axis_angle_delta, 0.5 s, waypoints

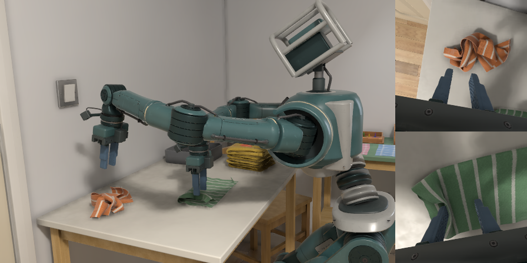R 378 155 813, 0 0 -100, 5 -100 0, 46. L 579 365 940, 20 1 -98, 0 -100 -1, 29. Base. Camera -162 1244 1237, 44 -88 -19, -90 -44 -4

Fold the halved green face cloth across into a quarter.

right position: 0.1 -2.7 4.6; rotation: -0.85 0.53 -0.02 0.1
left position: 0.0 0.0 0.0
base: 0.0 0.0 0.0
